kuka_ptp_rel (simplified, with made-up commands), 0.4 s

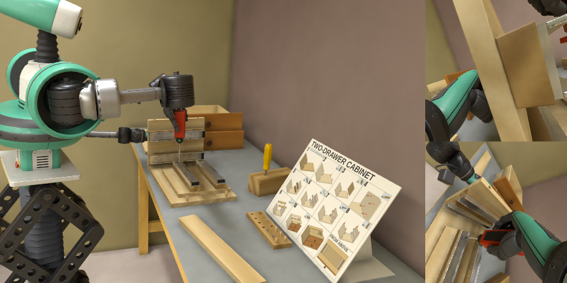R joints 98 12 -97 91 59 -58 22, 515 118 217, 34 -22 -91, 49 87 -3, 36, tips 15 19 125, 21 69 125, 4 70 125, -12 70 121, -28 64 109. L joints 3 40 -15 95 -38 -5 96, 581 276 88, 69 -32 -65, -72 -15 -68, 10, tips 17 -29 106, 18 -65 108, 7 -44 74, -10 -40 66, -21 -39 60. Torso joints 318. Base. Camera -214 -1255 646, 52 80 -30, 84 -53 5

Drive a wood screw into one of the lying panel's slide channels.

R: PTP_REL {A1 -0.24, A2 -0.03, A3 -0.15, A4 -0.06, A5 -0.27, A6 0.16, A7 0.10}
R: GRIP(20.9)
L: PTP_REL {A1 0.10, A2 0.00, A3 -0.07, A4 -0.10, A5 0.03, A6 0.01, A7 0.01}
L: GRIP(10.3)
